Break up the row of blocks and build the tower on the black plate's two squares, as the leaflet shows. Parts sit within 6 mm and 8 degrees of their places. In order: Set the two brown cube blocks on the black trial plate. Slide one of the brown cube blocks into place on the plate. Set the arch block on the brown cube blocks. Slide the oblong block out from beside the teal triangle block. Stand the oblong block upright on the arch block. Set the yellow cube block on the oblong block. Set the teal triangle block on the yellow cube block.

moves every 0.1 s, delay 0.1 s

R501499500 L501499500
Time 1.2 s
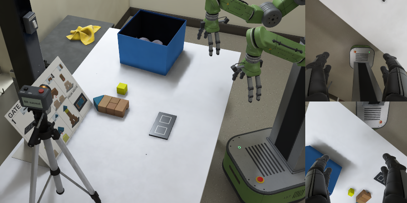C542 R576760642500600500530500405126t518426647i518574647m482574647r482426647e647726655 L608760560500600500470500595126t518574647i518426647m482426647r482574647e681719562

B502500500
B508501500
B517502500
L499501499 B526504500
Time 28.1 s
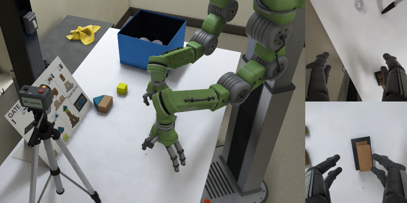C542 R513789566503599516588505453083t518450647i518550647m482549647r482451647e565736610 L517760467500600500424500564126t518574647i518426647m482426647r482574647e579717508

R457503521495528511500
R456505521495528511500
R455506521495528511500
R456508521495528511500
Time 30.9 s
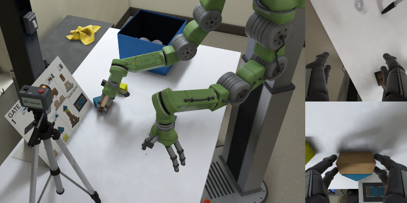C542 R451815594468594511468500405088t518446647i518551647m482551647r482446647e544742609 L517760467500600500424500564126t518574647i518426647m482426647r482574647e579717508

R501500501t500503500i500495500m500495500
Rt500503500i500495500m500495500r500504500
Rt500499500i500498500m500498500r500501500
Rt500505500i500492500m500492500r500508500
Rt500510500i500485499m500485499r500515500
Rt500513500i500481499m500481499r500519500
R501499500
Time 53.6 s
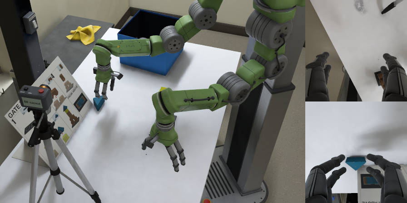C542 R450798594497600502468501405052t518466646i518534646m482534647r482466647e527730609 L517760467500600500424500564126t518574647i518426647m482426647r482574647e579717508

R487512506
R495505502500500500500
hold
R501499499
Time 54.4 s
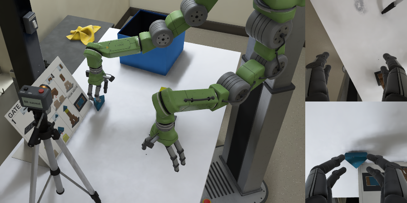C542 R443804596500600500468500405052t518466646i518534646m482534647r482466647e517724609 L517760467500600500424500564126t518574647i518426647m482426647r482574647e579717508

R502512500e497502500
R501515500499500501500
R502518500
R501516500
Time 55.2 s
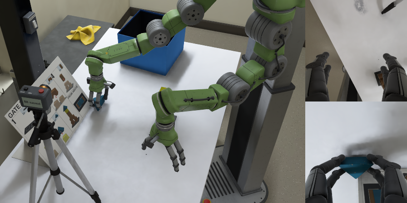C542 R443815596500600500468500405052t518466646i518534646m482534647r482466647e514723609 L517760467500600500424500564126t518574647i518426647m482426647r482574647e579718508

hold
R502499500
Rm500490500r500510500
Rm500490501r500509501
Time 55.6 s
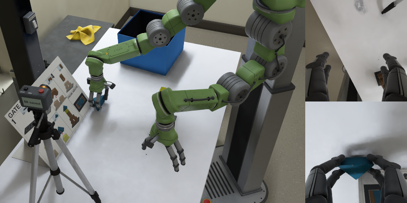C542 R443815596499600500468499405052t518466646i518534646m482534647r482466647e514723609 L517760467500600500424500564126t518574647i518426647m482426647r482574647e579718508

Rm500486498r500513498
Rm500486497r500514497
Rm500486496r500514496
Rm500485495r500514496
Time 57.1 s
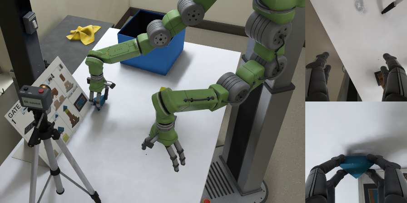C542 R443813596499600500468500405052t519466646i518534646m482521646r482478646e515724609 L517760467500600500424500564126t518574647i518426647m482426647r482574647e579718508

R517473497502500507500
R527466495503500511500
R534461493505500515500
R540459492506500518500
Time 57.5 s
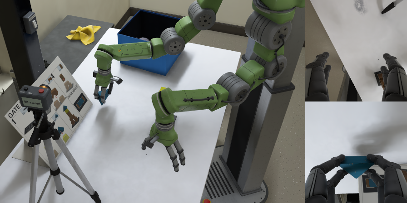C542 R452799594484599505468499405052t519466646i518534646m482521646r482478646e538737610 L517760467500600500424500564126t518574647i518426647m482426647r482574647e579718508

R542459491507500519500
R543461491507500519500
R542461492507500519500
R542461492507500519500
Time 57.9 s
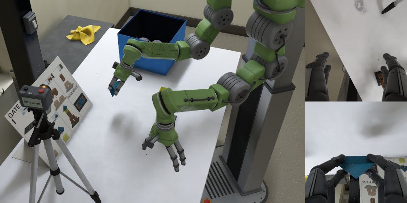C542 R467785591460591512469499405052t519466646i518534646m482521646r482478646e558743612 L517760467500600500424500564126t518574647i518426647m482426647r482574647e579718508

R542460492507500520500
R542461492506500520500
R542461492506500520500
R542461492507500520500
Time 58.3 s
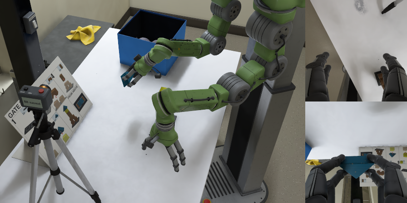C542 R483768588437575520469499405052t519466646i518534646m482521646r482478646e577743621 L517760467500600500424500564126t518574647i518426647m482426647r482574647e579718508

R541462491507501520500
R541468489507501520500
R540475484507500521500
R539486478507500522500
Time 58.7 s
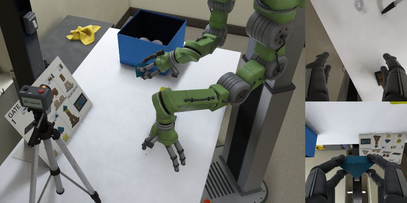C542 R499753584419552527469500405052t519466646i518534646m482521646r482478646e582741633 L517760467500600500424500564126t518574647i518426647m482426647r482574647e579718508

R539497471508500523500
R537509466508500523500
R535516463507500523500
R530518467506500520500
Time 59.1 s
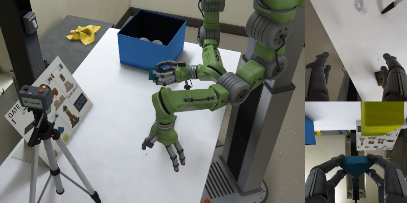C542 R514752572407521530469500405052t519466646i518534646m482521646r482478646e574742631 L517760467500600500424500564126t518574647i518426647m482426647r482574647e579718508

R524516474505500515500
R515513484503500510500
R508509492502500505500
R504505498
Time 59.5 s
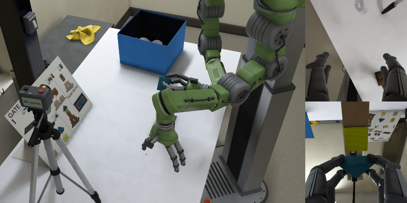C542 R522757562405500531469500405052t519466646i518534646m482521646r482478646e574745619 L517760467500600500424500564126t518574647i518426647m482426647r482574647e579718508

hold
R501500501
hold
hold
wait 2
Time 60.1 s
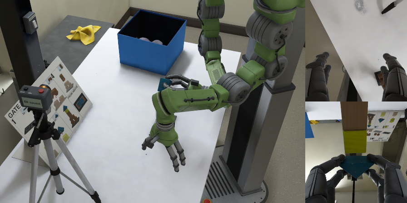C542 R523758562405500531469500405052t519466646i518534646m482521646r482478646e574745618 L517760467500600500424500564126t518574647i518426647m482426647r482574647e579718508

R500501501
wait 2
R501499501
hold
R501500501
R501502501
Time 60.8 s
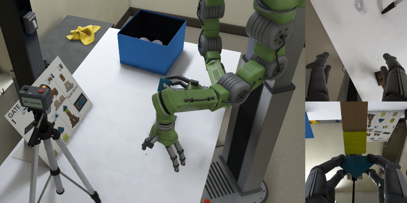C542 R523758562405500531469500405052t519466646i518534646m482521646r482478646e574745617 L517760467500600500424500564126t518574647i518426647m482426647r482574647e579718508

R501504501500500501500
R501506502
R501508502
R501508501
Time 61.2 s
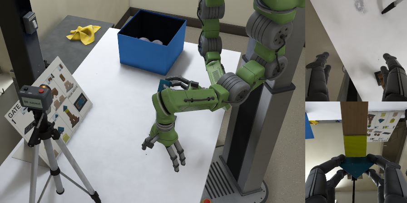C542 R523761562405499531469500405052t519466646i518534646m482521646r482478646e574745617 L517760467500600500424500564126t518574647i518426647m482426647r482574647e579718508

R501507501
R501505501
R501503501
hold
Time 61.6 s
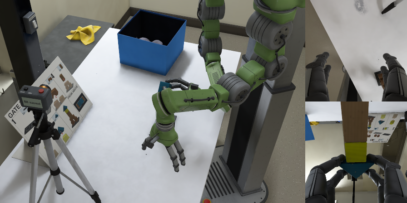C542 R523763562405499531469500405052t519466646i518534646m482521646r482478646e574745617 L517760467500600500424500564126t518574647i518426647m482426647r482574647e579718508

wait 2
R501500501m500493498r500507498
R501501501m500499500r500501500
Rt500499500i500501500m500501500r500499500
R500502501t500498500i500502500m500502500r500499500
Rt500497500i500503500m500502500r500498500
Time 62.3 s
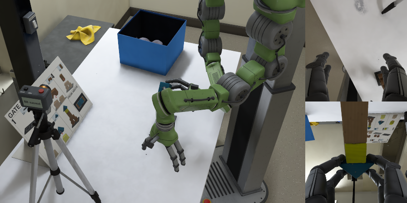C542 R523764562405499531469500405052t519466646i518534646m482523646r482477646e574745616 L517760467500600500424500564126t518574647i518426647m482426647r482574647e579718508

R500502501t500496500i500504500m500502500r500498500
R501503501t500491500i500509500m500513500r500486500
Rt500487500i500514500m500526499r500475499
R504502500t500483500i500517500m500534498r500467498
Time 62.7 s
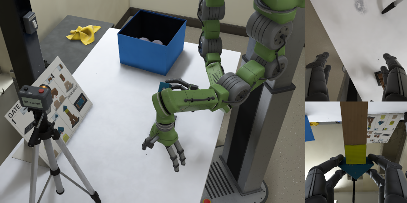C542 R523765562405499531469500405065t519459646i518540647m482530647r482469646e574746616 L517760467500600500424500564126t518574647i518426647m482426647r482574647e579718508

R508500499t500489500i500512500m500521499r500480499
R514500497t500496500i500505500m500507500r500493500
R517500494499500499500t500501500r500502501
R516502492499500498500i500499500m500497501
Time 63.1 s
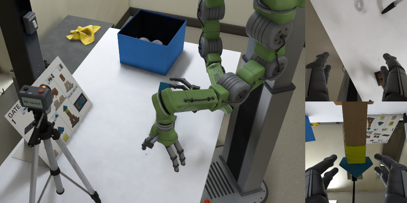C542 R526765561405499531469500405091t519446647i518553647m482555646r482445646e574745615 L517760467500600500424500564126t518574647i518426647m482426647r482574647e579718508

R512501495499500497500
R509498499499501497500
R509497500499501497500
R510499499499501497500
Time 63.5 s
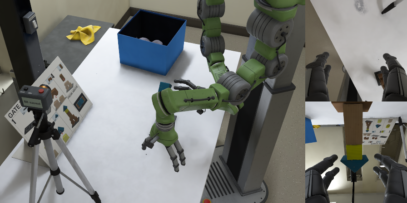C542 R530766558405503530470500405089t519448646i518553647m482552647r482447646e576738610 L517760467500600501424500564126t518574647i518426647m482426647r482574647e579716508

R509500498499501496500
R508499497499500496500 Le498507499
R513499495498500493500
R523499490495500485500
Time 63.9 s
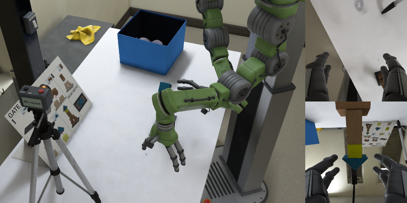C542 R534766557405508531469500405089t519448646i518552647m482552647r482447646e577727605 L517760467500600500424500564126t518574647i518426647m482426647r482574647e579717508

R529498486493501479500
R528499486492501478500
R523499488493501481500
R516499492495500486500
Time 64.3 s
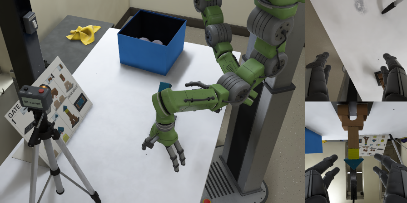C542 R544766552411533530469500405089t519448646i518552647m482552647r482447647e579721603 L517760467500600500424500564126t518574647i518426647m482426647r482574647e579717508

R510499495497500492500
R504499499499500497500
hold
hold
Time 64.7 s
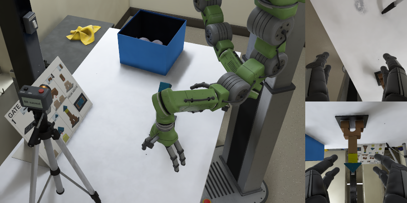C542 R549766549416547528469500405089t519448646i518552647m482552647r482447647e579721603 L517760467500600500424500564126t518574647i518426647m482426647r482574647e579717508

hold
hold
hold
hold
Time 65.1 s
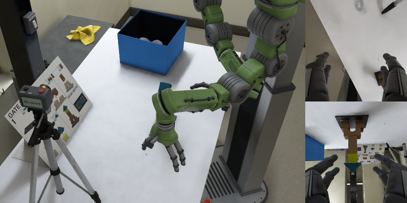C542 R549766549416547528469500405089t519448646i518552647m482552647r482447647e579721603 L517760467500600500424500564126t518574647i518426647m482426647r482574647e579717508

hold
hold
hold
hold
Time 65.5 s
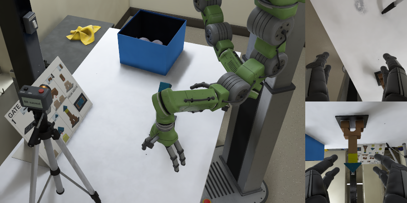C542 R549766549416547528469500405089t519448646i518552647m482552647r482447647e579721603 L517760467500600500424500564126t518574647i518426647m482426647r482574647e579717508

done
